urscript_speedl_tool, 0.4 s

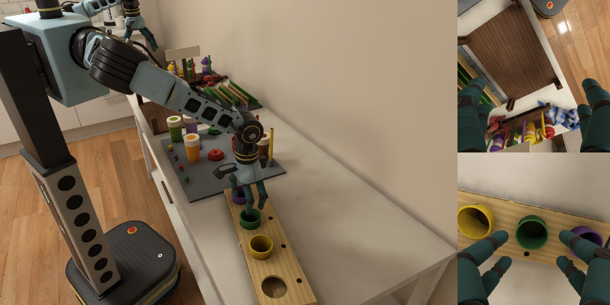R 26 580 643, 0 100 -1, -42 1 91, 59, tips 19 -38 131, 19 38 131, -19 38 131, -19 -37 131. L -409 360 1415, 0 100 5, -100 0 8, 112, tips 19 66 131, 19 -66 131, -19 -66 131, -19 66 131. Base. Camera 707, -3 55 83, 100 5 0

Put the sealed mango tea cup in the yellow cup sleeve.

speedl(in_tool([-0.013, 0.234, -0.021, 0.00, 0.00, 0.00]), a=5) # right
rq_move(118) # right
set_thumb([0.000, 0.000, 0.000]) # right
set_index([0.000, 0.000, 0.000]) # right
set_middle([0.000, 0.000, 0.000]) # right
set_ring([0.000, 0.000, 0.000]) # right
speedl(in_tool([0.000, 0.000, 0.000, 0.00, 0.00, 0.00]), a=5) # left
rq_move(0) # left
set_thumb([0.000, 0.000, 0.000]) # left
set_index([0.000, 0.000, 0.000]) # left
set_middle([0.000, 0.000, 0.000]) # left
set_ring([0.000, 0.000, 0.000]) # left
set_base([0.000, 0.000, 0.000])
